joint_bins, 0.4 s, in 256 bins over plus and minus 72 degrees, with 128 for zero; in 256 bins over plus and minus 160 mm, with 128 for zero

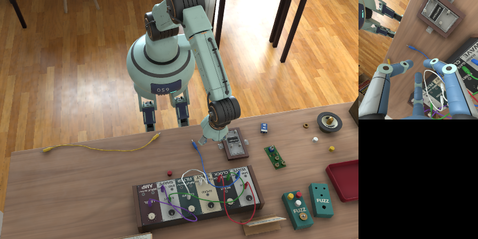R joints -11 31 85 -1 72 7, 464 90 171, -28 -4 -96, 96 6 -28, 26, tips 0 -21 146, 19 11 147, -18 11 146. Torso joints 263. Base. Camera 1114 -157 1199, -58 12 -80, 19 98 1

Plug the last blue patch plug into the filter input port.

128 156 102 126 163 114 47 128 128 128 128 128 128 128 128 128 128 128 128 128
